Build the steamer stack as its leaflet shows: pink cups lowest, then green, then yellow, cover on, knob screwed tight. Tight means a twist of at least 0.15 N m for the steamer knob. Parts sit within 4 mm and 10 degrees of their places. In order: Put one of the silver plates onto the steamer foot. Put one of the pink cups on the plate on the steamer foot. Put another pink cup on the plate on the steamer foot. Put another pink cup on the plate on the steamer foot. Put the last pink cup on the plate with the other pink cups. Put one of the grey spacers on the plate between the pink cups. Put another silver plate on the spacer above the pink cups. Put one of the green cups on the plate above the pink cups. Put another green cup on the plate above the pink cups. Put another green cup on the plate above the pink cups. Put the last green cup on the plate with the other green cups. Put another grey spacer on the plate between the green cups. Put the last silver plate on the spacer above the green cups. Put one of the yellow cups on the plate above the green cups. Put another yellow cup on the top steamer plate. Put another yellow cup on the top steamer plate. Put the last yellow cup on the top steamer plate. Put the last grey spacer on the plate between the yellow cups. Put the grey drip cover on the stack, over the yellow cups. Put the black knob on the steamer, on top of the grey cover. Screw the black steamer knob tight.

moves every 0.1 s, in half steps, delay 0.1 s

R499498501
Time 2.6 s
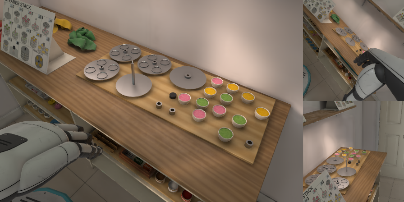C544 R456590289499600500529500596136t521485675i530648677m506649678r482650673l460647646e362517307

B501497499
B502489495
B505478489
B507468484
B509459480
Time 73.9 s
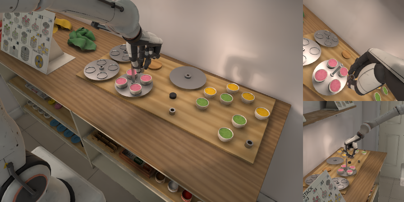C544 R486622430500600500549500587014t522548676i533583678m508583678r485560580l469560572e435516312

R459458547500512500500
R469476536
R479496523
R488510510t500518494r500501499
R495512502t499516495i499492497m500492496
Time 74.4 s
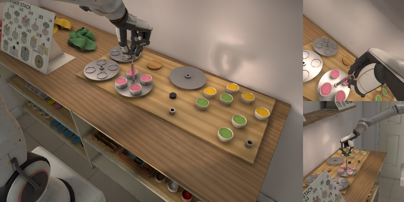C544 R478617440500600500553500585014t522548676i533583678m508583678r486560580l469560572e434516316

R498504499t499512497i499494498m500494498
Rm500493497
hold
hold
R501500498
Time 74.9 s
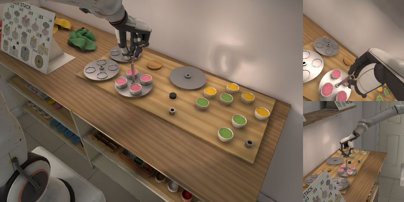C544 R478618440500600500553500585014t521547676i534583678m509584678r486561579l469560572e434516317

R502504501500502500500
R500508500
R500510500
R499508497
R501508498
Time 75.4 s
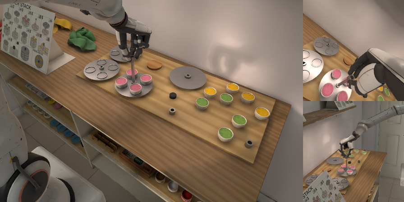C544 R478620440500600500554500584014t520547676i534583678m509583678r486561579l469560572e435517318

R501508498
R502508496
R500506496
R499506497t502513496m500494498
R500508500
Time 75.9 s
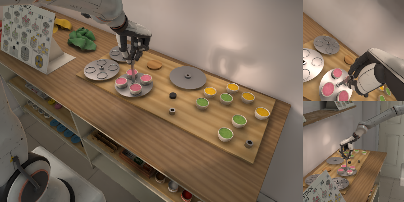C544 R478623440500600500554500584014t520547676i534583678m509583678r486561579l469560572e435517319

R501508498
R502508496
R499506497
R499504497
hold
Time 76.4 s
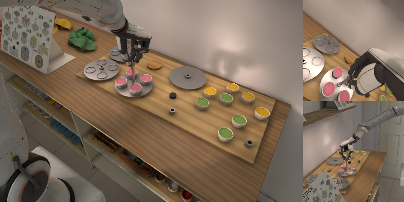C544 R478625440500600500554500584014t520548676i534583678m509583678r486561579l469560572e435517320

hold
R501500498
R501510498
R501522498
R499534497
R501544498
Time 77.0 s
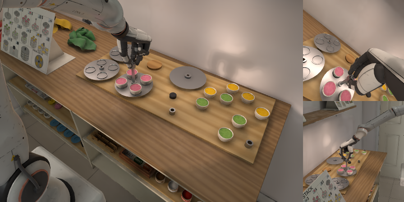C544 R478630440500600500554500584014t520548676i534583678m509583678r486561579l469560572e436518322

R501548498
R501550498
R501546498t503515496i498493498m500493497
R501544498t502513496i499494498
R501532498
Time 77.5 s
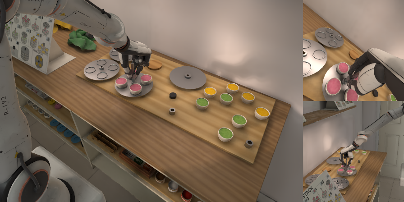C544 R478643440500600500554500584014t521547676i534583678m509583678r486561579l469560572e438520329

R499522497500500500500
R501510498
R501502498
hold
hold
Rt501510497i499495498m500495497
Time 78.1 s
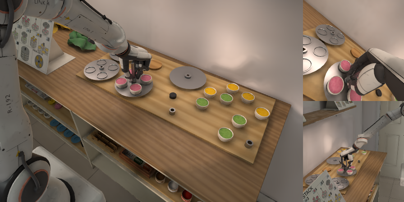C544 R478647440500600499554501584014t521547676i534583678m509583678r486561579l469560572e439521330

Rt501504499i499498499m500498499
Rt500499500i500501500m500501500
Rt500499500m500501500
Rt500499500i500502500m500502500
Rt500498500i500503500m500503500
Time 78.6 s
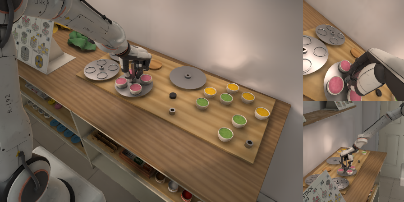C544 R478647440500600500554501584018t521545676i534584678m509584678r486561579l469560572e439521330

Rt500498500i500503500m500503500
Rr500500501l500500501
R499496497t500501500i500502500m500502500r500499501l500499501
R499484497i500502500
R499466497m500502500r500499502l501499502
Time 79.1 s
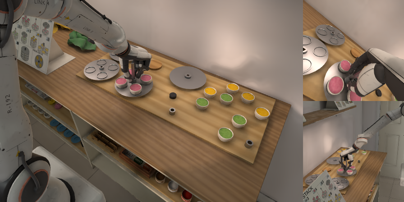C544 R478646440500600499554501584023t520544676i534588678m509588678r486560580l468559573e439521330

R499442497t501500500m500501500r500497504l501498505
R499422497r500498508
R496410498r500499506l501497505
R493406501r500500504l501497504
R482422509r500500503l501498504
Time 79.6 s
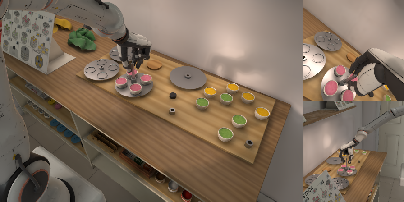C544 R478628440500600500554500584024t521544676i534589678m509589678r486557588l469556579e435517320

R469442518r500500503
R452474530r500500503l501500502
R438502539r500500503l501501502
R429528545
R426542546l500501501
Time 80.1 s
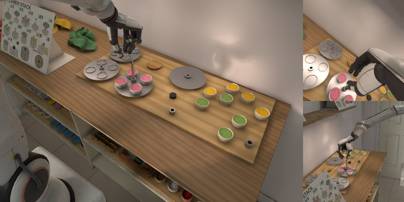C544 R466620448500600499554501584024t521544676i534589678m509589678r486557593l470555584e433518324

R426550546
R429552545
R430552541
R432552542
R439552537
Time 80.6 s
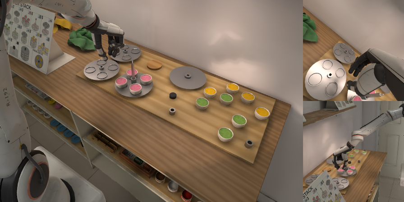C544 R447632460500600499554501584024t521544676i534589678m509589678r486557593l470555584e430523336

R449548531504498500500
R466536519
R482526509502500501500
R495512502
hold
